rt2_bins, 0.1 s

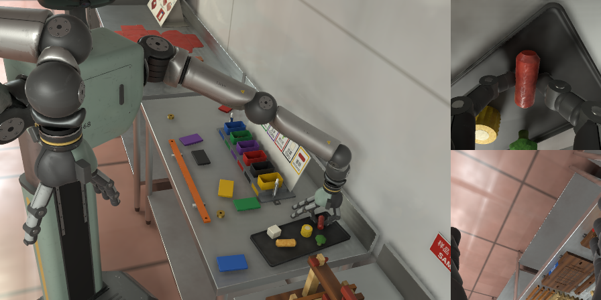R 456 -311 549, 0 0 -100, 0 100 0, 126, tips 0 -75 145, 23 74 147, 0 74 147, -23 74 147. L 597 555 23, 1 0 -100, 91 42 1, 17, tips 0 18 145, 23 -101 131, 0 -16 147, -23 -100 131. Base. Camera 961 -611 1101, -47 67 -58, 77 63 11

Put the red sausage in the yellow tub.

0 128 128 128 128 128 128 0 128 128 128 128 128 128 128 128 128 128 128 128 126 128 138 128 128 124 252 128 127 128 128 128 128 128 128 128 128 128 128 128 128 128
